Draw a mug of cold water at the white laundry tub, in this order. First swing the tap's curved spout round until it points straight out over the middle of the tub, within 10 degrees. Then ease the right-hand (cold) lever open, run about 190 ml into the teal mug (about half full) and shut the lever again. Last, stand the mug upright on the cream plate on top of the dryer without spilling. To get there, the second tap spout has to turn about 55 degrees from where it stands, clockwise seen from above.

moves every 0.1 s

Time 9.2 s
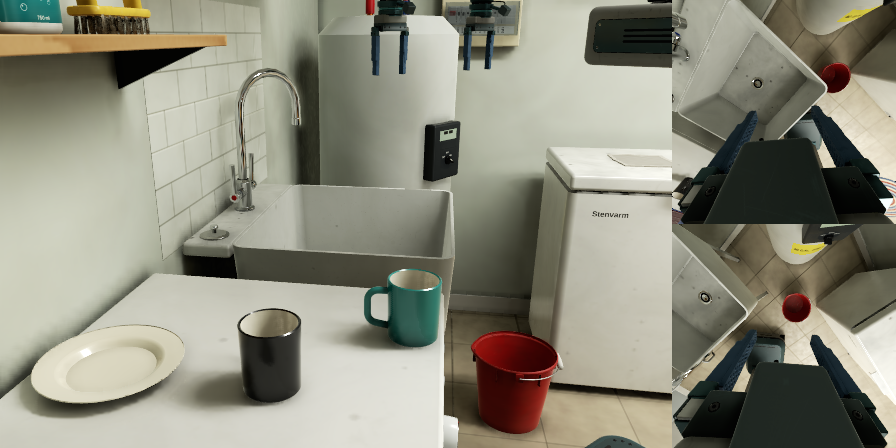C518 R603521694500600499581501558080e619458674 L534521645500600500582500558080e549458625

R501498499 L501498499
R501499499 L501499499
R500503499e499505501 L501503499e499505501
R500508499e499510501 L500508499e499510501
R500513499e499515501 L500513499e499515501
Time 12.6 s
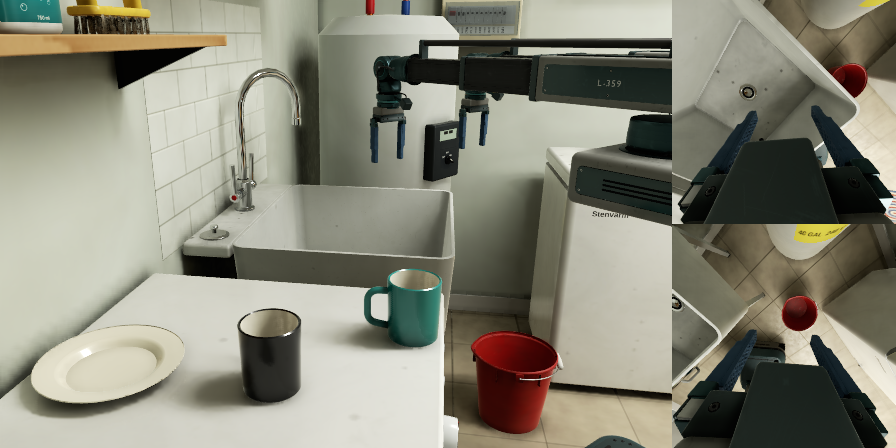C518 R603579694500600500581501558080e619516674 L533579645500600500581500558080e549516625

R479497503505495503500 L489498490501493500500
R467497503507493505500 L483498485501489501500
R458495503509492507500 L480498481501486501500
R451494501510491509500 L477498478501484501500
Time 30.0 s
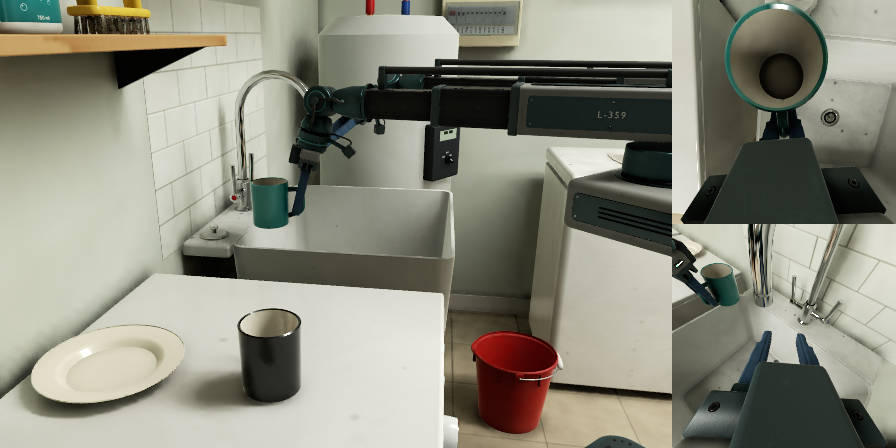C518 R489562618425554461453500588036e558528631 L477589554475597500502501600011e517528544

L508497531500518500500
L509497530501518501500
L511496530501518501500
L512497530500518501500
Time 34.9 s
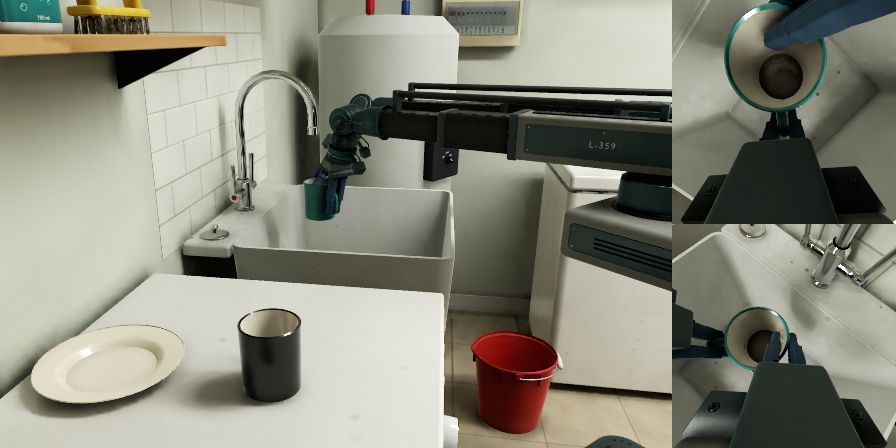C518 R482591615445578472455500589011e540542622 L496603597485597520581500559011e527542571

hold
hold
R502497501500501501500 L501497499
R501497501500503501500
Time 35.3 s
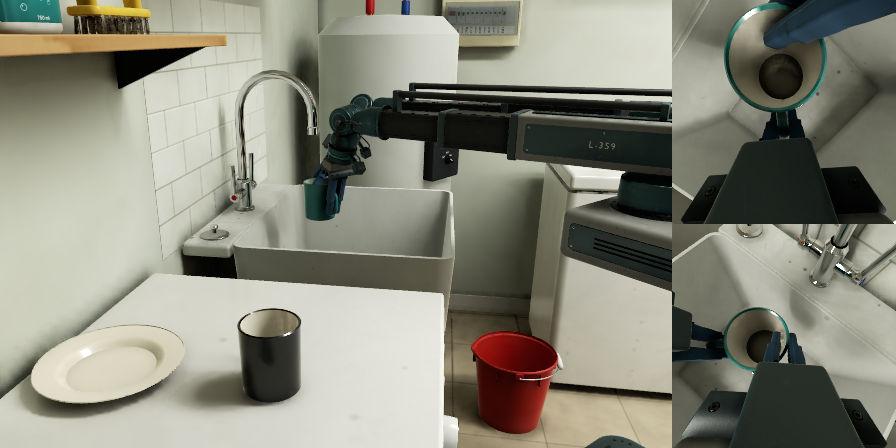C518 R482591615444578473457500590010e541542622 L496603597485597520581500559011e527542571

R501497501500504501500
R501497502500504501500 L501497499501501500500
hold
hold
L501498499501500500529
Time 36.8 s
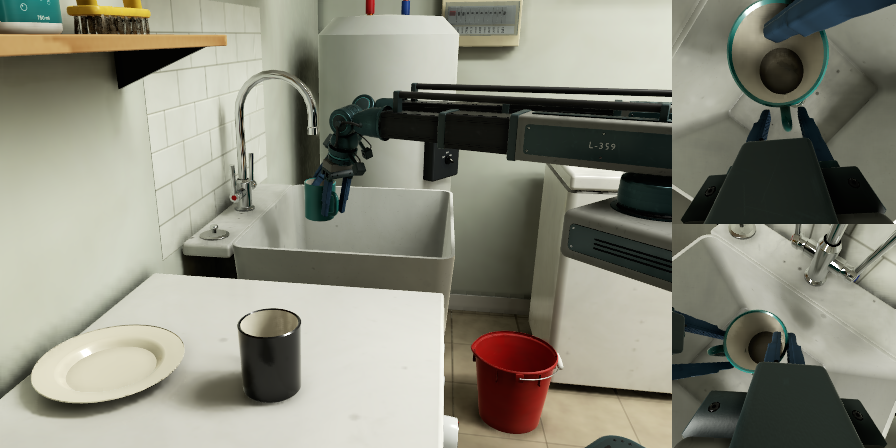C518 R482591615442578476461499592009e542542620 L497603596485597521581500558040e528542569

L519498473
L519497467
R502496499499500500500 L498495468504498503500
R501496499499500501500 L472491473508496506500
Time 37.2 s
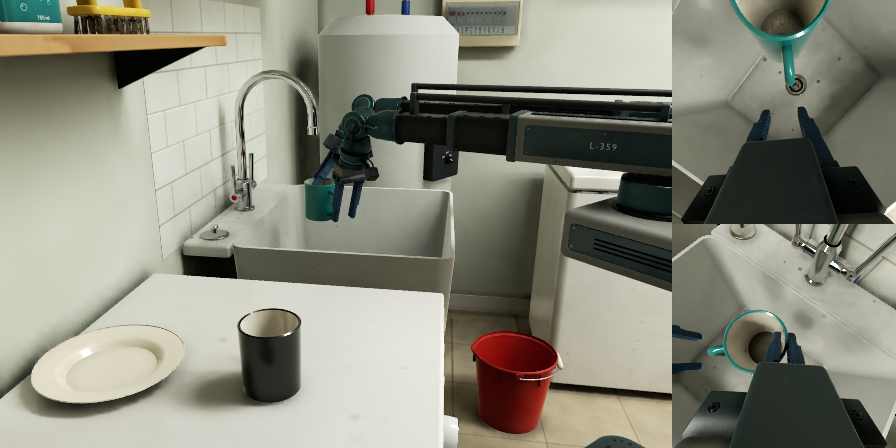C518 R482591615442578476461500592009e542542620 L501602583483596524581500559040e534542556

R501495500499500502500 L457489480510497507500
R501495500 L453487488510498508488
R502496500499500501500 L456486506510500508500
L460486524509502507500
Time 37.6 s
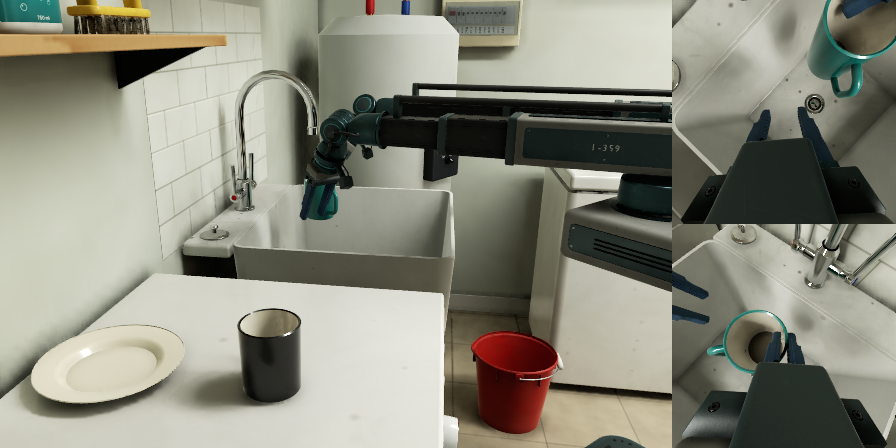C518 R482590615440576475461500592009e543542621 L484598577473590535579500561040e523542546

L466485536509502507500
R501497500 L471483541510500508500
L475481542510499508500
L476479542511498508500
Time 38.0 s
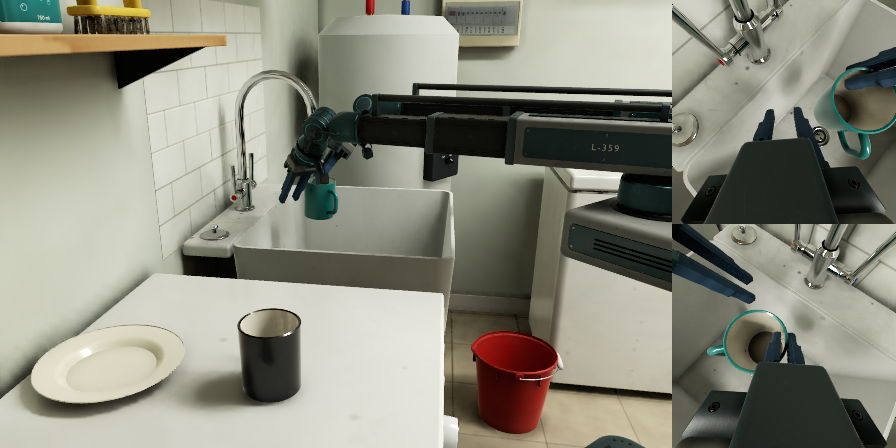C518 R482590615440576475461500592009e543542621 L467592595463579549580500560028e514542555

L476476543512497509500
L478475542512497510500
L481475538511497509500
L483477533510497508500
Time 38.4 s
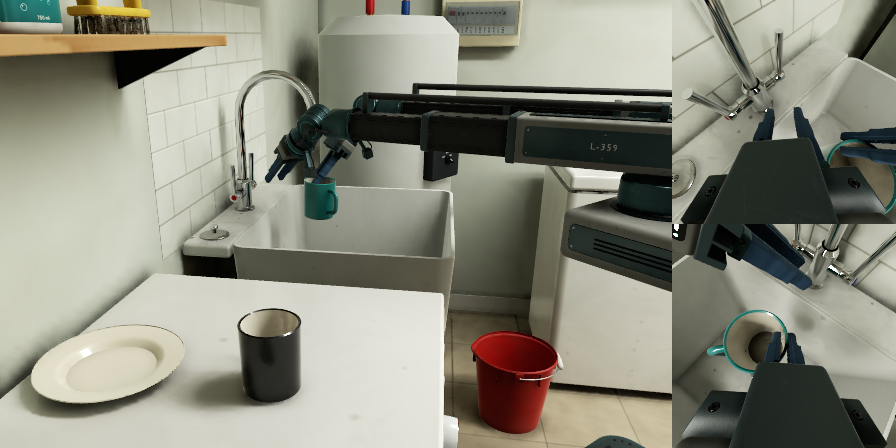C518 R482590615440576475461500592009e543542621 L456583614451565559577500564028e510542565

L488481524507498506500
L493485516505499505500
L497490508
hold
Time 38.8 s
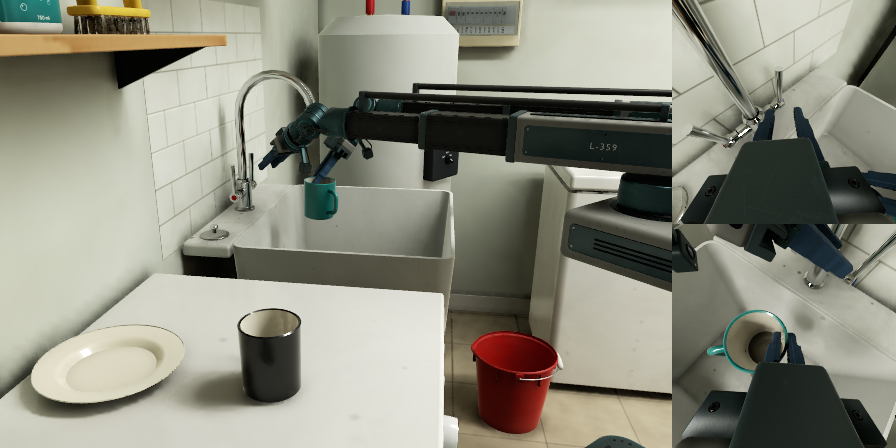C518 R482590615440576475461500592009e543542621 L452578621446556562576500565028e508542570

hold
hold
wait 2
L501496499501500500500
hold
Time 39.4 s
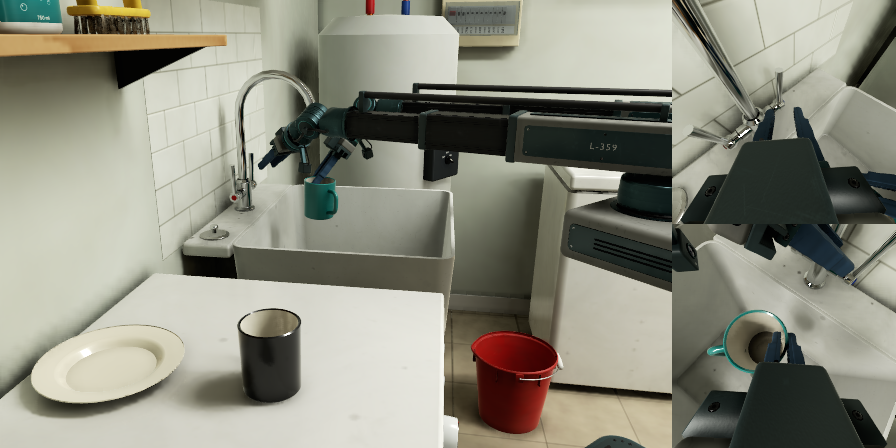C518 R482590615440576475461500592009e543542621 L452577621446556563576500565028e508542570

hold
hold
L496497505
L489497511
L484497515
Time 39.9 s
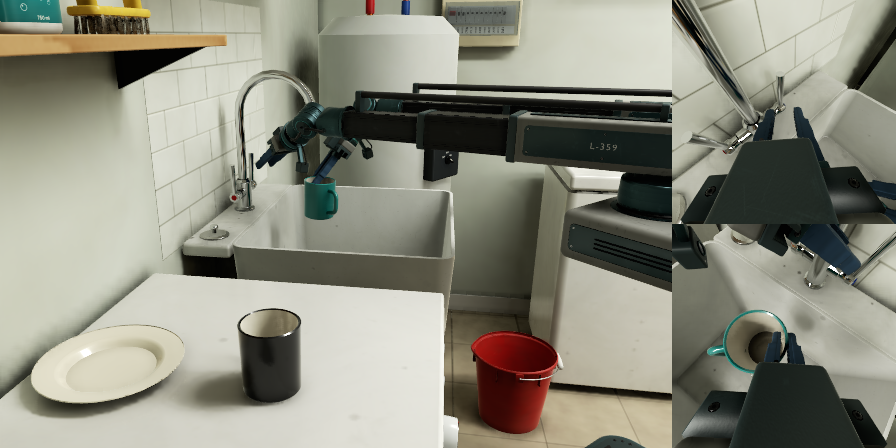C518 R482590615440576475461500592009e543542621 L449577624446556563576499565028e506542572

L483497516
L483496518500500501500
L484496518
L488497515
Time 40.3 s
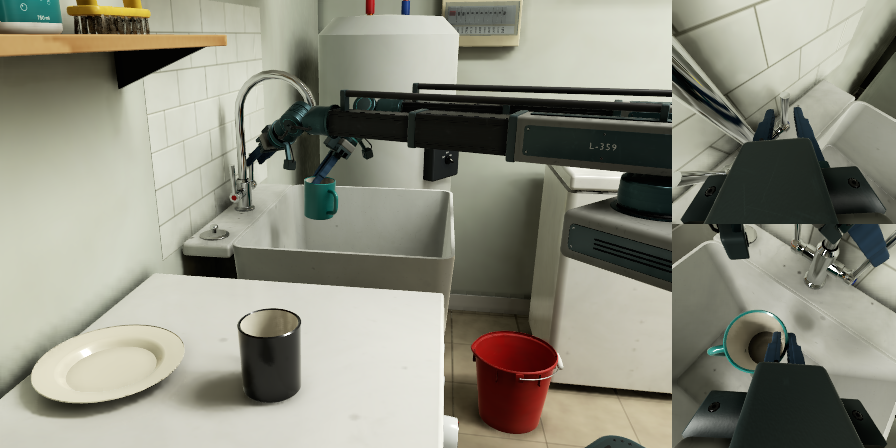C518 R482590615440576475461500592009e543542621 L441577631446555563576500565028e498542579

L493497511
L497496506
hold
hold
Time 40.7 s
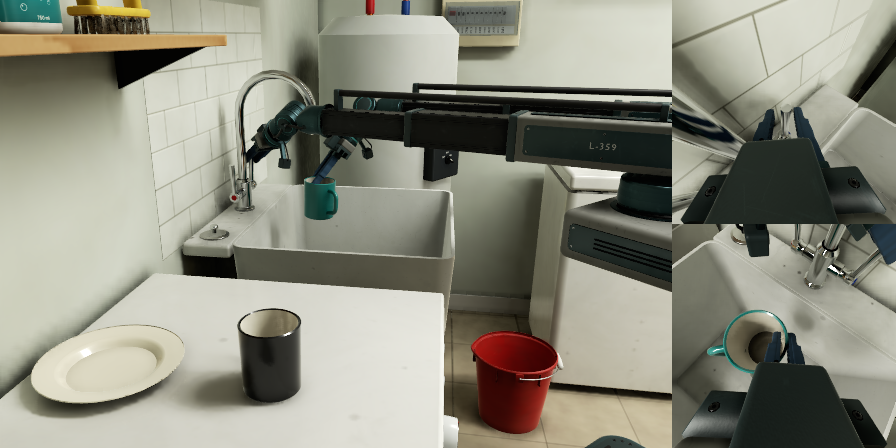C518 R482590615440576475461500592009e543542621 L438577634446555563576500565028e495542582

L502497499500500500472
hold
hold
hold
hold
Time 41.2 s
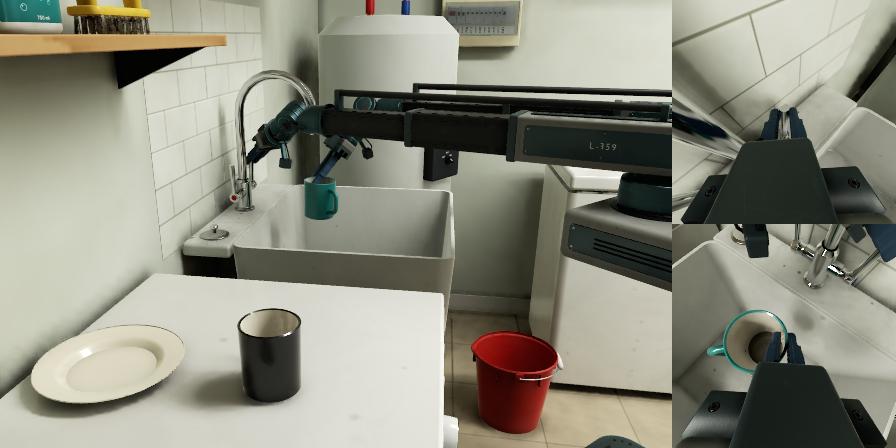C518 R482590615440576475461500592009e543542621 L439577635446555563576500565015e495542582

L500497499
hold
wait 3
L504497498498505503500
L509497497495510506500
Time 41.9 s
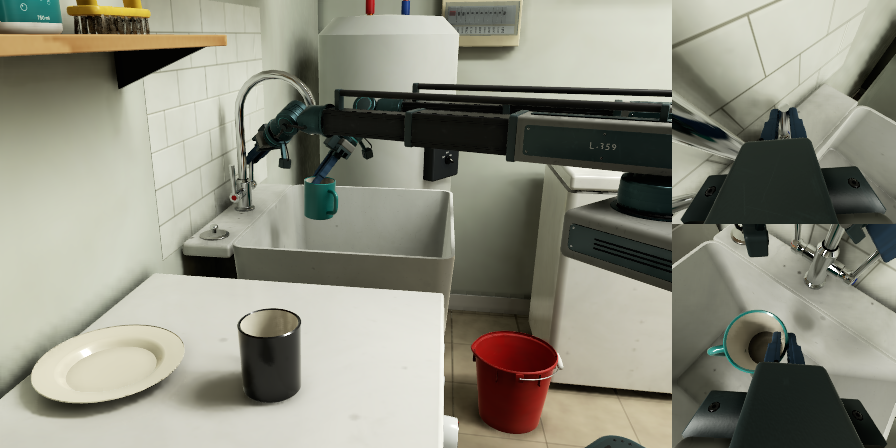C518 R482590615440576475461500592009e543542621 L439577635446555564578504563014e495542582

L512498497494512507500
L515499497494513506500
L516499496493513506500
L516500496493513507500
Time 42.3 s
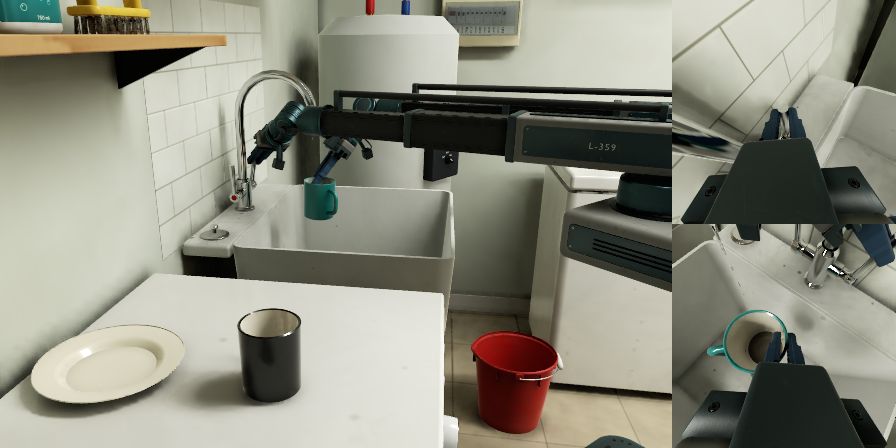C518 R482590615440576475461500592009e543542621 L442577634451555567586519547013e495542580

L515501497493513506500
R502496499 L515502497493513506500
L515502497493513506500
L515503497492513506500
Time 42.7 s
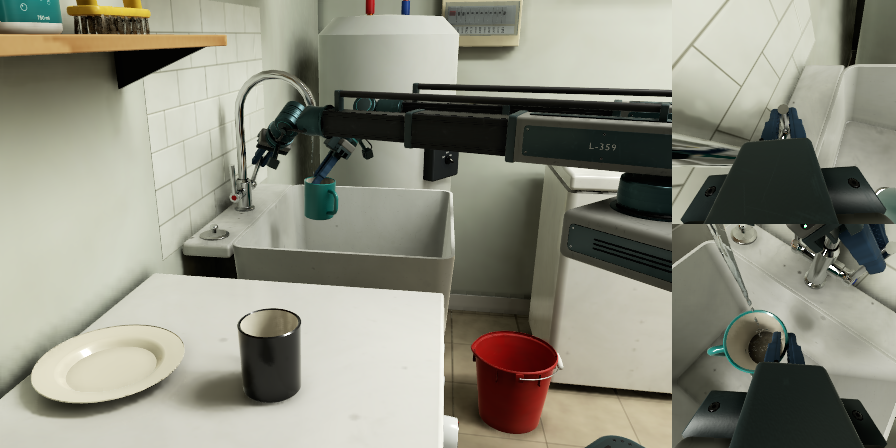C518 R482590615440576475461500592009e543542621 L444578634455557569589533531013e496542578

L514504497492513506500
L513504498492513506500
L513504498492514505500
L512504498493513505500
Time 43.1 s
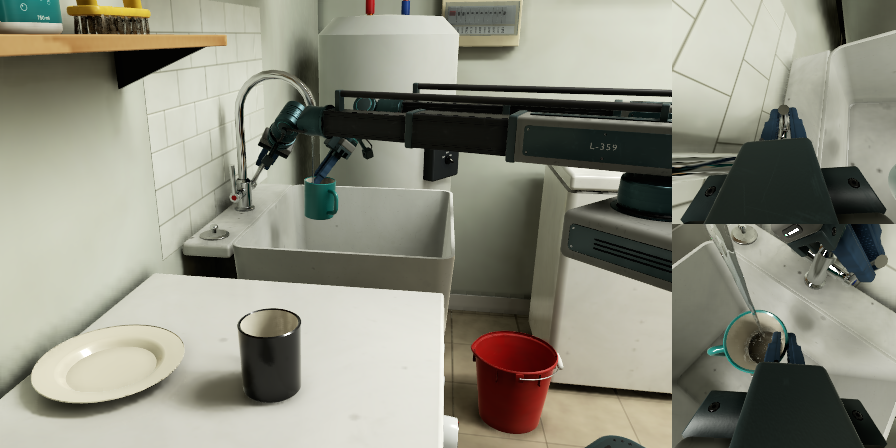C518 R482590615440576475461500592009e543542621 L447579633460559570588547510014e495542577

L510503499495508502500
hold
hold
L507501500499502497500
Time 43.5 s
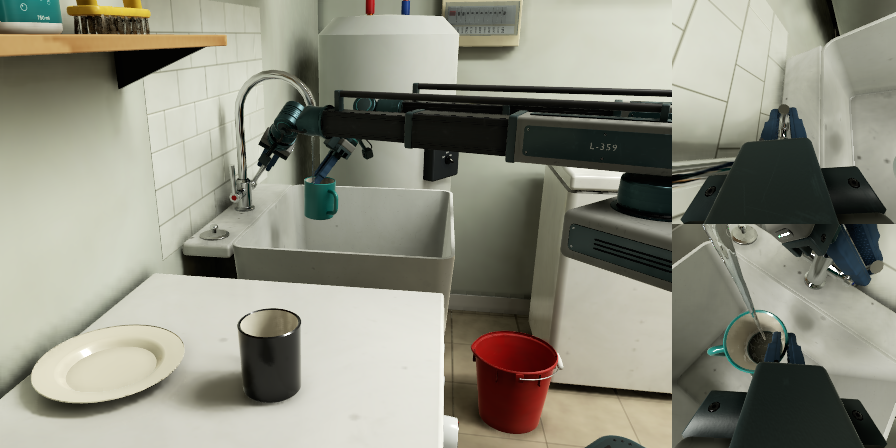C518 R482590615440576475461500592009e543542621 L449580633462560570585552501014e495542577

hold
hold
hold
hold
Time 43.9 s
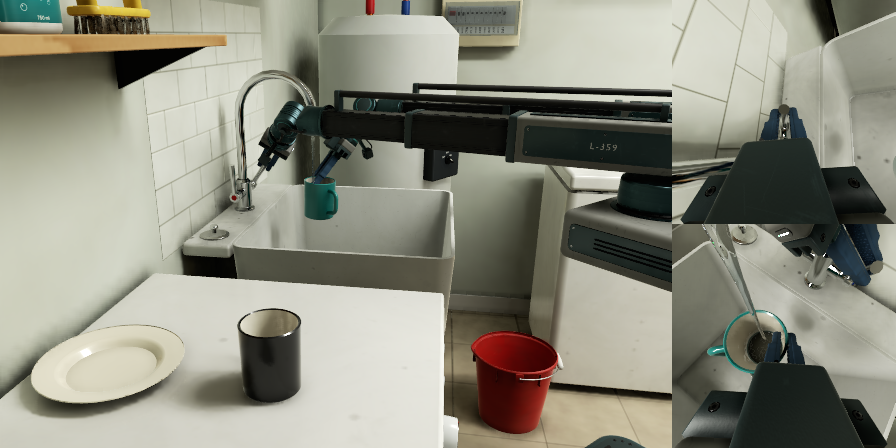C518 R482590615440576475461500592009e543542621 L449580633462560570585552501014e495542577

hold
hold
hold
hold
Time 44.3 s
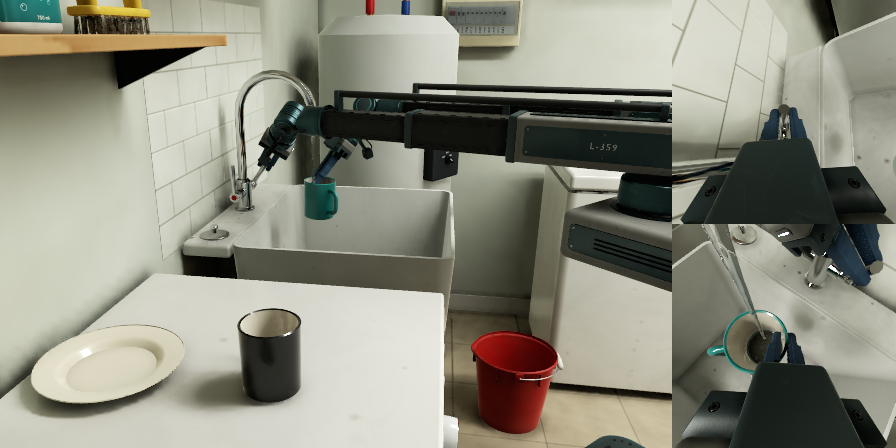C518 R482590615440576475461500592009e543542621 L449580633462560570585552501014e495542577

hold
hold
L506501500
hold
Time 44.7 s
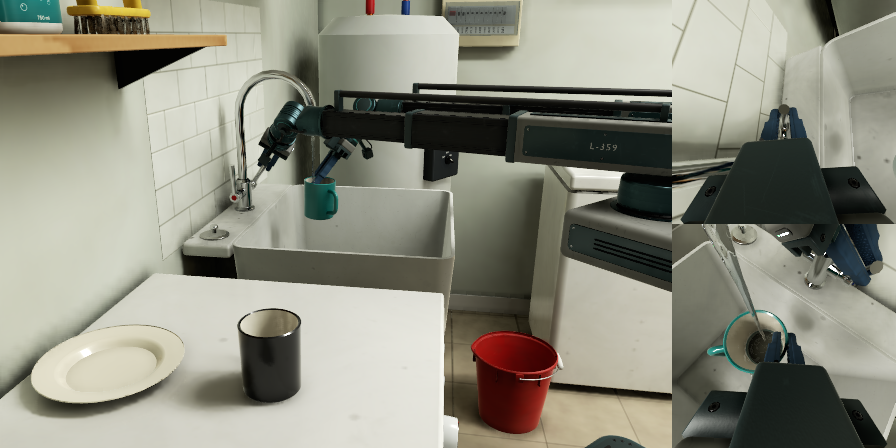C518 R482590615440576475461500592009e543542621 L449580633462560570585552501014e495542577

hold
hold
hold
hold
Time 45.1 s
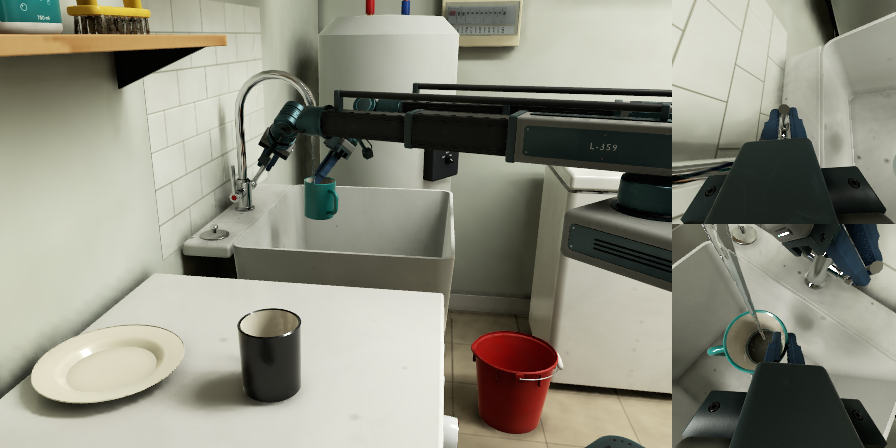C518 R482590615440576475461500592009e543542621 L449580633463560570585552501014e495542577

hold
hold
hold
hold
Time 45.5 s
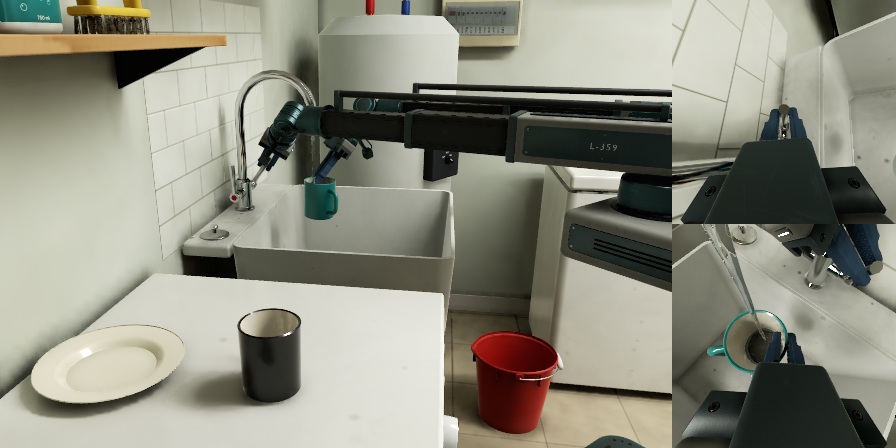C518 R482590615440576475461500592009e543542621 L449580633463560570585552501014e495542577

hold
hold
hold
hold
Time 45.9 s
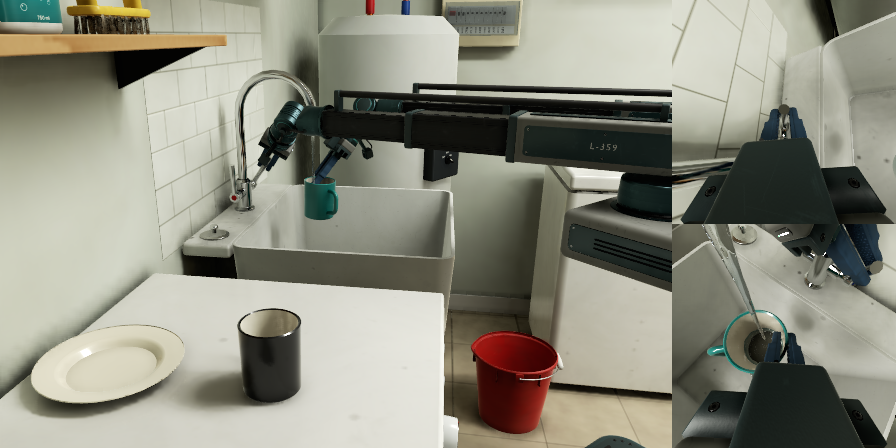C518 R482590615440576475461500592009e543542621 L449580633463560570585552501014e495542577

hold
hold
hold
hold
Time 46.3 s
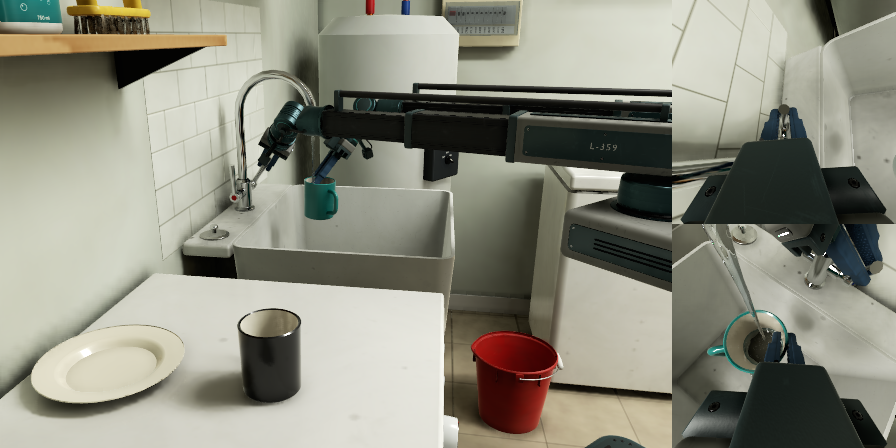C518 R482590615440576475461500592009e543542621 L449580633463560570585552500014e495542577

hold
hold
hold
hold
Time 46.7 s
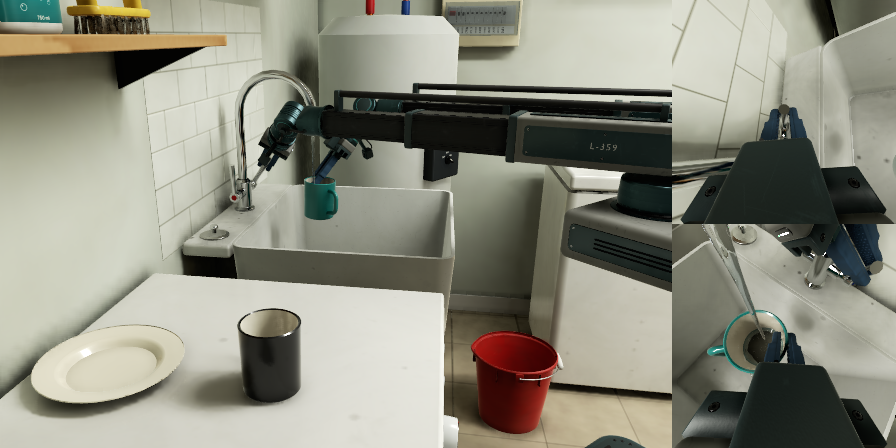C518 R482590615440576475461500592009e543542621 L449580633463560570585552500014e495542577

hold
hold
hold
hold
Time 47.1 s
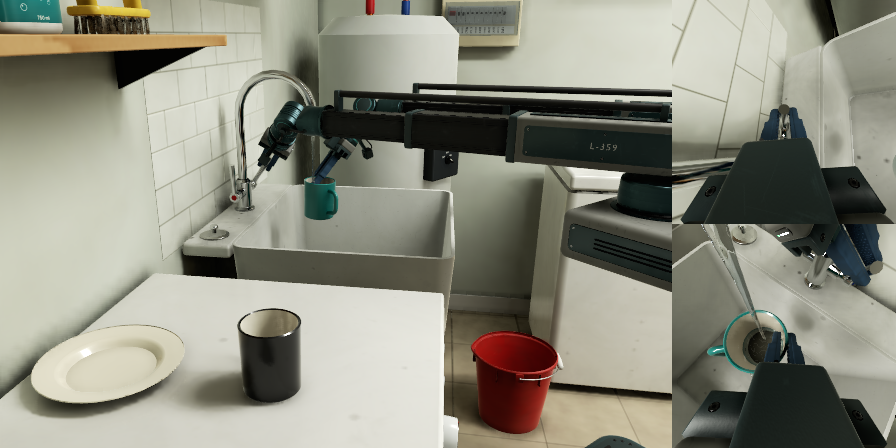C518 R482590615440576475461500592009e543542621 L449580633463560570585552500014e495542577

hold
hold
hold
hold
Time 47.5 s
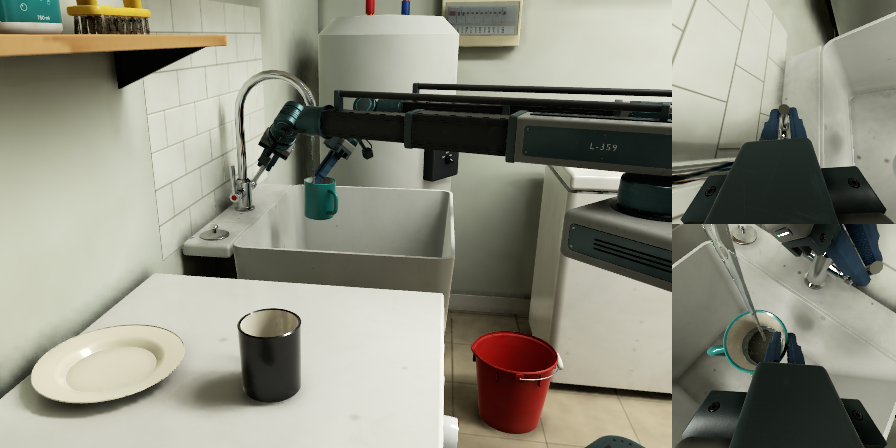C518 R482590615440576475461500592009e543542621 L449580633463560570585552500014e495542577

hold
hold
hold
hold
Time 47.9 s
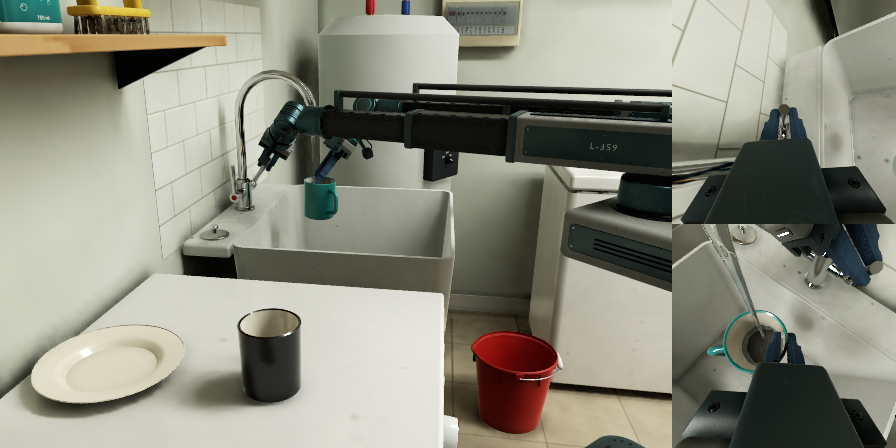C518 R482590615440576475461500592009e543542621 L449580633463560570585552500014e495542577

hold
hold
hold
hold
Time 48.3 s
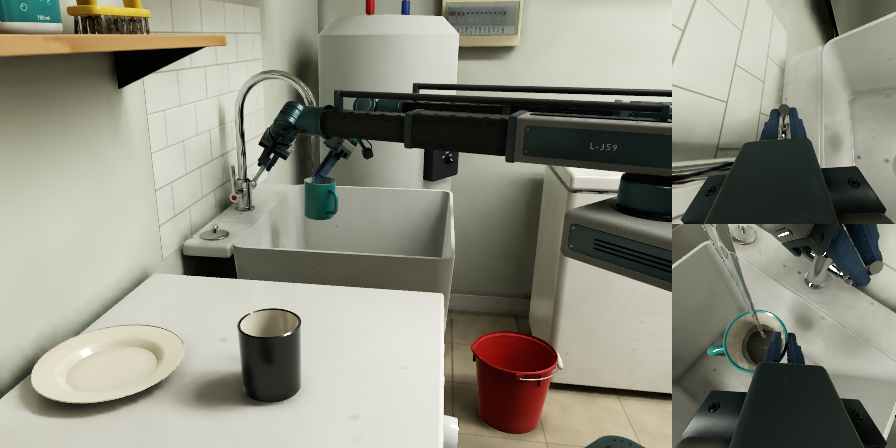C518 R482590615440576475461499592009e543542621 L449580633463560570585552500014e495542577

hold
hold
hold
hold
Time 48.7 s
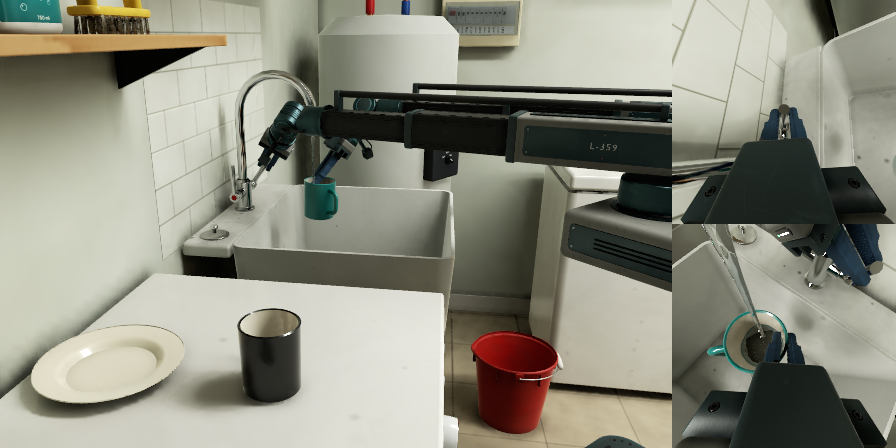C518 R482590615440576475461499592009e543542621 L449580633463560570585552500014e495542577

hold
L504499501502496494500
L502498501505491490500
L499496501507488489500
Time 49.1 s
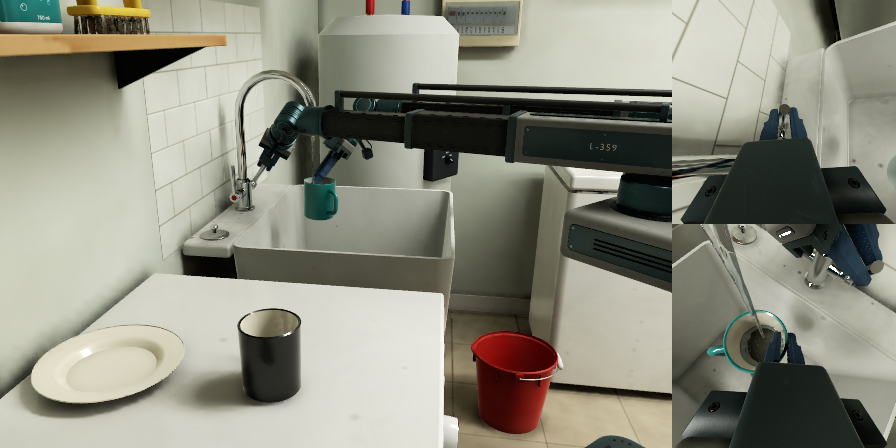C518 R482590615440576475461499592009e543542621 L449580632462560570588547508015e496542577

L497495502507488489500
L497494502507488490500
L496494502507488490500
L495494503508487490500
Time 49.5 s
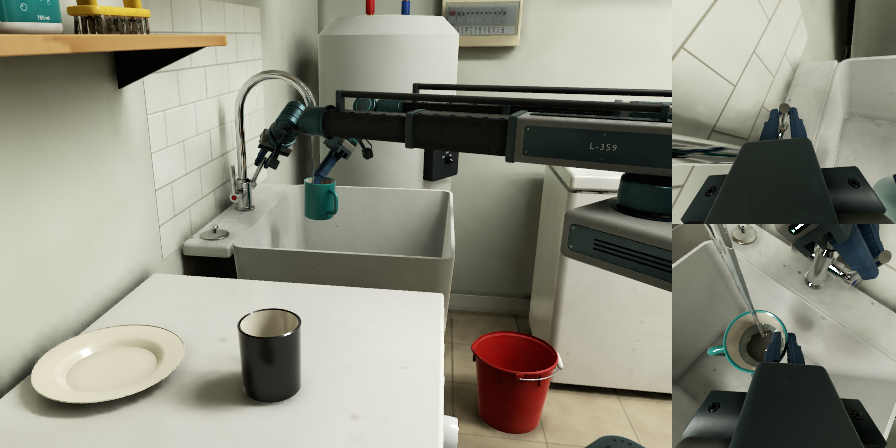C518 R482590615440576475461499592009e543542621 L446579633457558569590533528015e496542577

L495495503508487490500
L494495503508488490500
L494495503508488491500
L493495503508487491500
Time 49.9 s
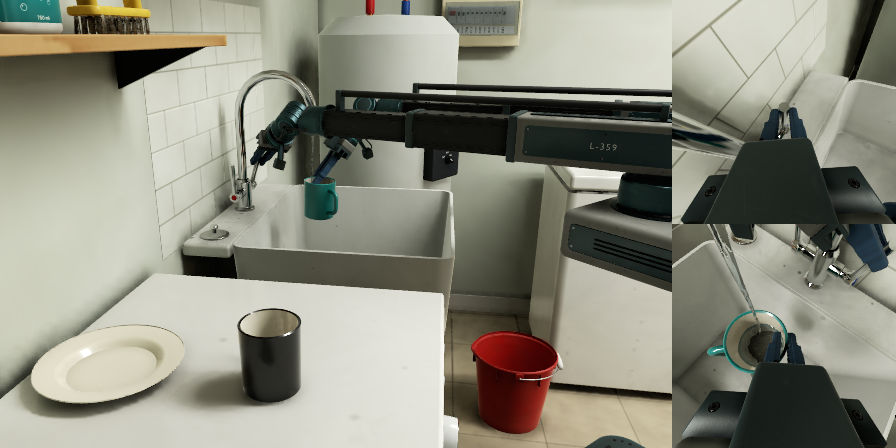C518 R482590615440576475461499592009e543542621 L443578633452556567586518547014e496542579

L492495503508487491500
L491496503508487491500
L490496503507488492500
L490497503507490493500
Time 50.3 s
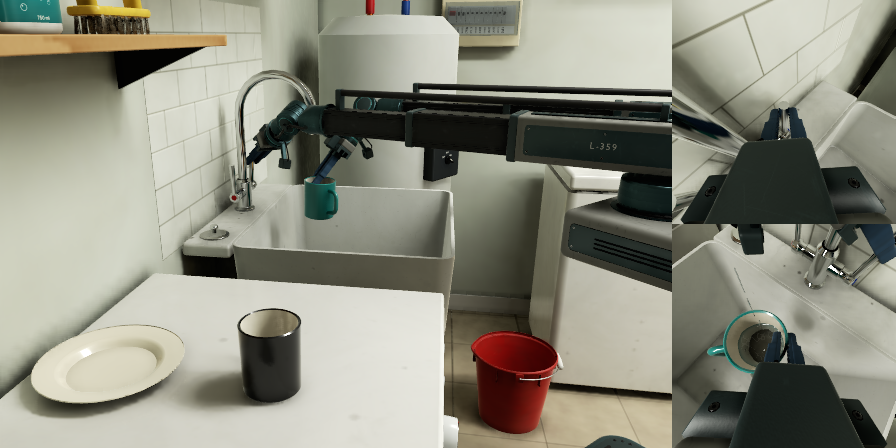C518 R482590615440576475461499592009e543542621 L439577634446556563577502564014e496542582

L491497503506493493500
L490497503
hold
L493497502501500501500
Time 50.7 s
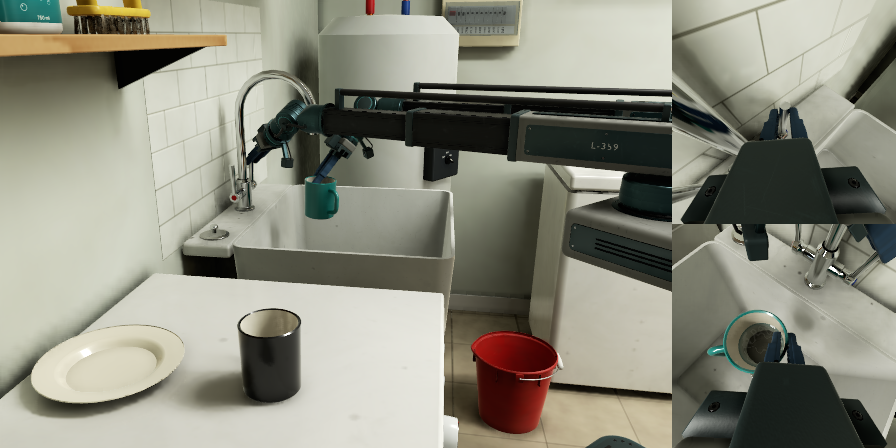C518 R482589615440576475461499592009e543542621 L439577634446556563574496567016e495542582

L496497502499501503512
R501499500 L496497501499501503500
hold
L496497501
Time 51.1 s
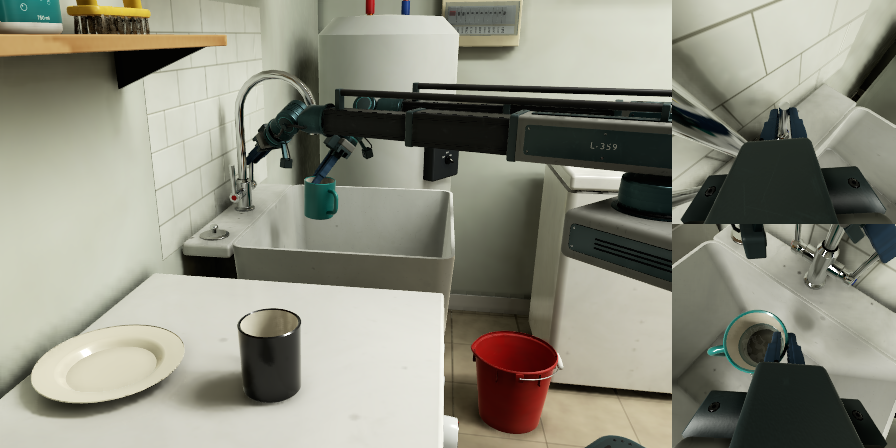C518 R482590615440576475461499592009e543542621 L439577634446556563575499566018e495542582

hold
hold
R502496499 L504495498
L509496491500500501500
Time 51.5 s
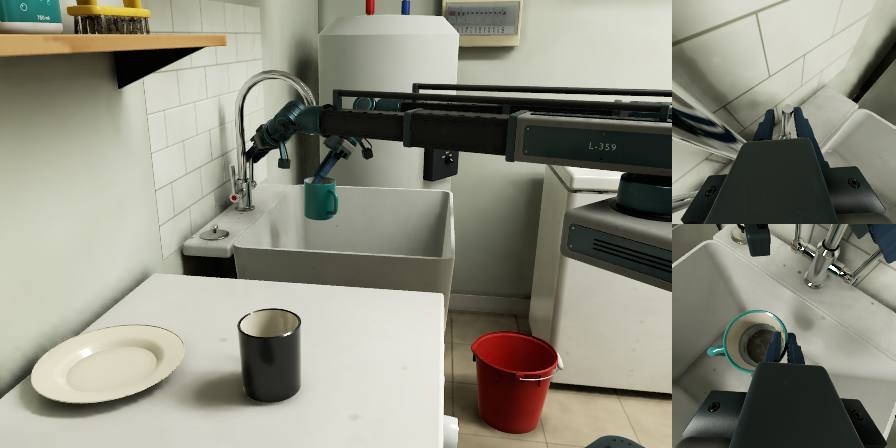C518 R482590615440576475461499592009e543542621 L438577634446555563575498566028e495542582

L516497482499501501500
L524499471498502500500
L529503463497502498500
R502497500 L531507458496504497500
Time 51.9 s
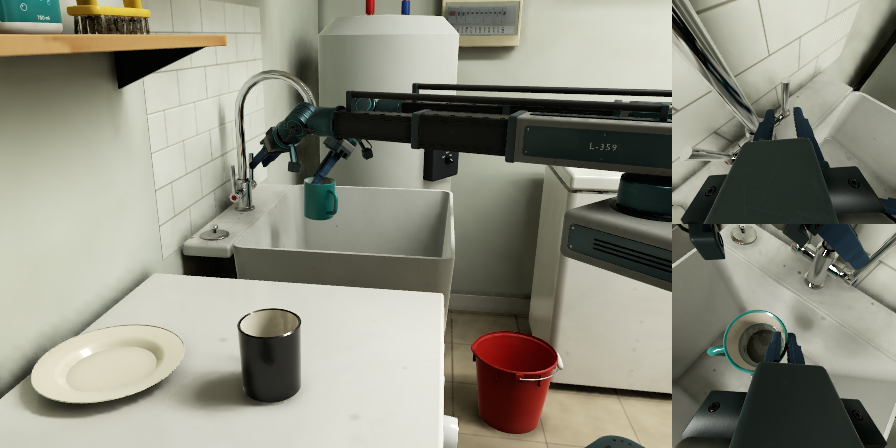C518 R482590615440576475461499592009e543542620 L447578623447557563577500564028e503542571

L531510456494505496500
R502497500 L531512455493505495500
L532513455492506494500
L532514455492507494500
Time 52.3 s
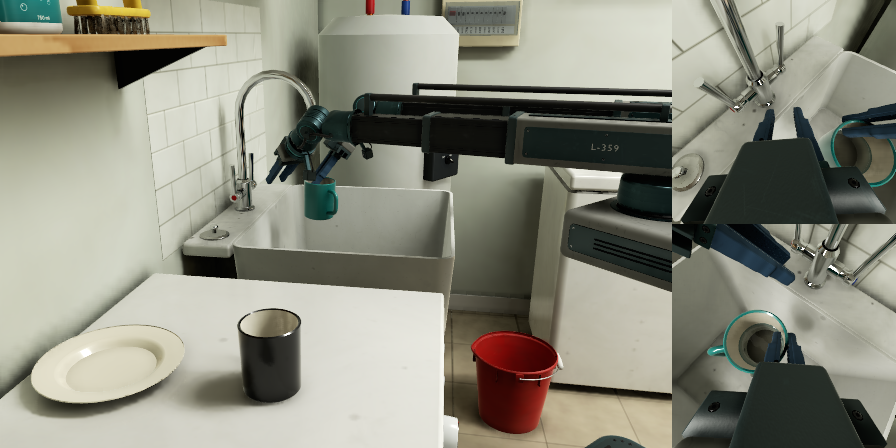C518 R482590615440576475461499592009e543542621 L461584603457567561582500558028e511542555

L533514455491506494500
L534514456490505494500
L536515459489505494500
L537518464487504493500
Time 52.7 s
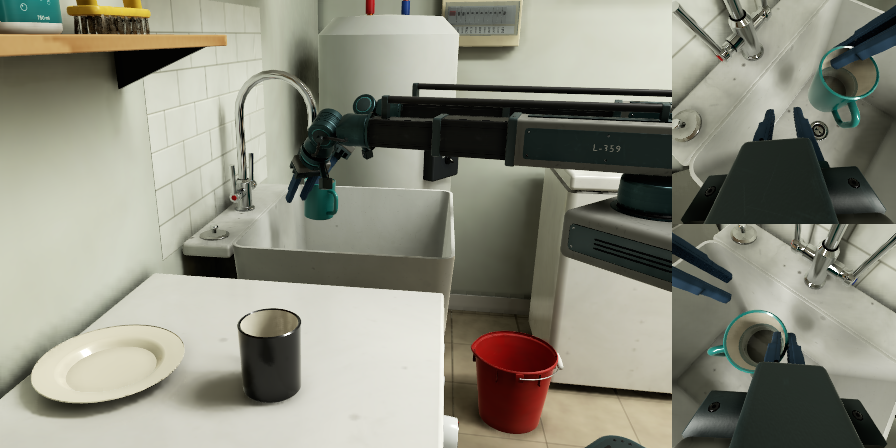C518 R482590615440576475461499592009e543542621 L474590587467577555586500552028e520542542

L537519472485502491500
L535518487484499491500
L534516501484497491508
L534511513487495492500
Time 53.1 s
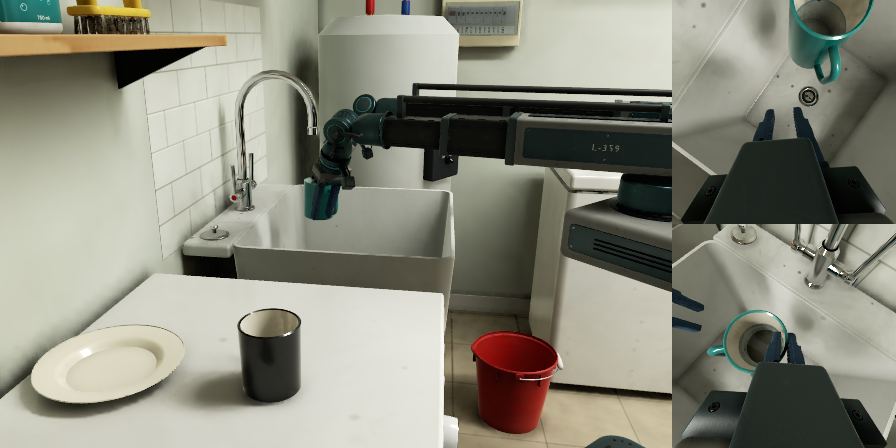C518 R482590615440576475461499592009e543542621 L489599578479591537586500550028e527542547

L534507519490494494500
L529503517493495496500
L521501512496497498500
L511499506498498499500
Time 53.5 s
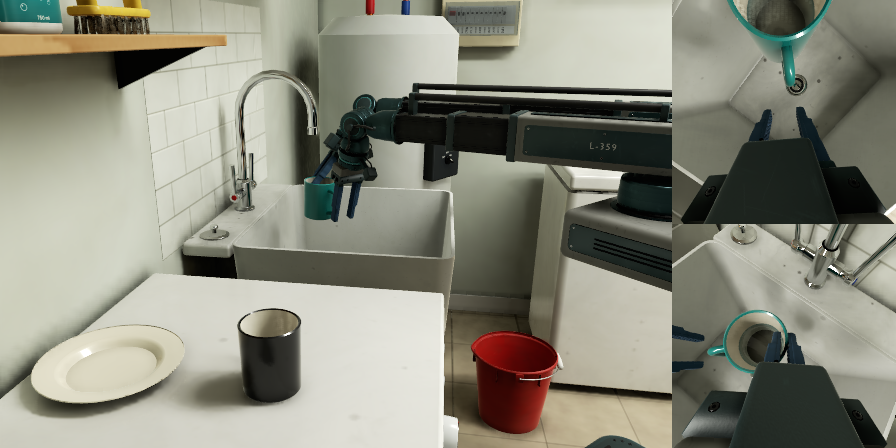C518 R482590615440576475461499592009e543542621 L502602585485596522582500557036e535542559

hold
hold
hold
L499496507503499502500
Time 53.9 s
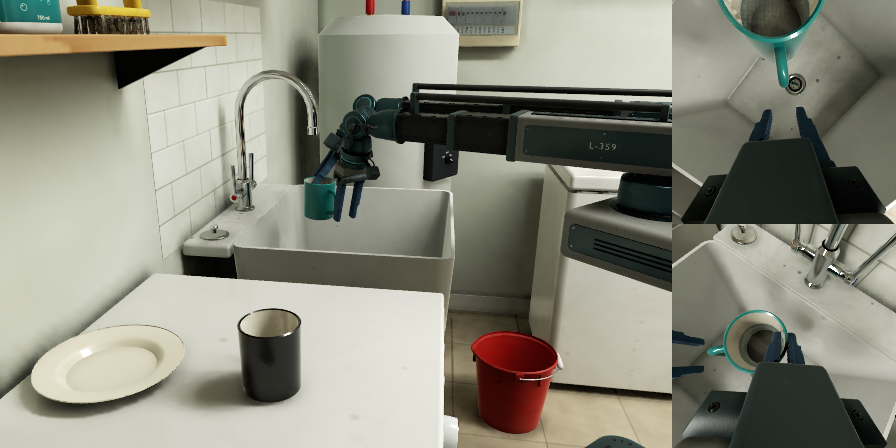C518 R482590615440576475461499592009e543542621 L503603586485597521581500558036e535542560

L495494515505498503500
L490494521505498503500
L486494523504498503494
L487496521
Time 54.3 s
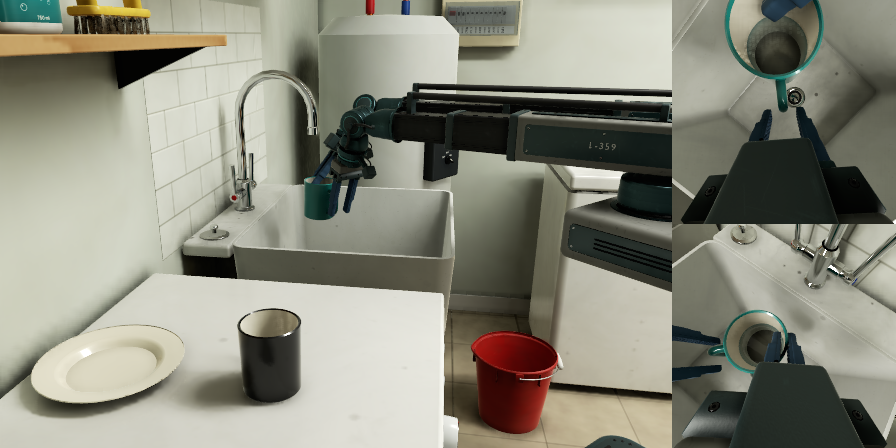C518 R482590615440576475461499592009e543542621 L499601594480594527580500561036e533542564

L491497516501500501500
L495497508
hold
L502497499500500500470
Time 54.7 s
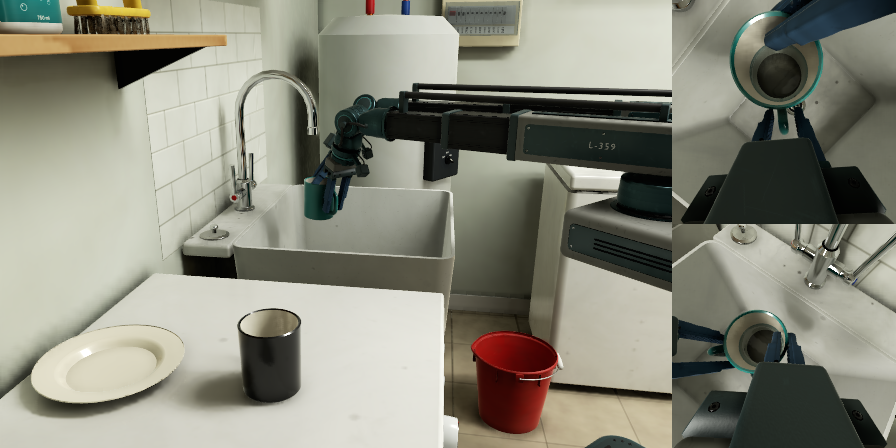C518 R482590615440576475461499592009e543542621 L496601599480594527580500561030e530542568

hold
hold
hold
hold
